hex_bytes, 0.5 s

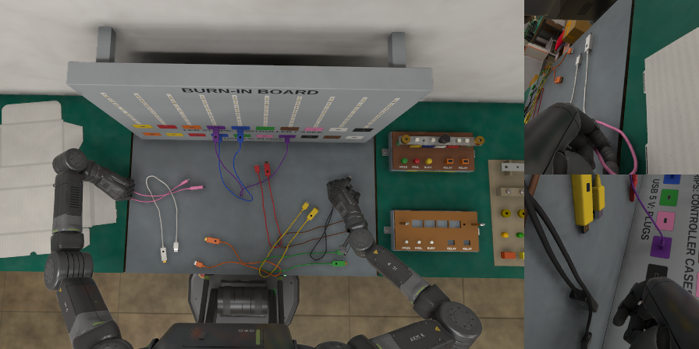R 284 1239 125, 43 60 67, -85 0 53, 16, tips 18 25 106, 17 69 107, 6 43 74, -10 40 66, -21 39 59. L -430 1271 124, 27 94 21, -63 0 78, 0, tips 16 -42 107, 19 -51 108, 7 -45 63, -10 -43 56, -22 -42 51. Base. Camera 1275, 1 99 13, 100 -1 0

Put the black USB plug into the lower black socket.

7DC8008FF82D7DC836D53800800800800800800800800800800800800800800800800800800800800800FFF800800800800800800800800800800800800800800800800800800
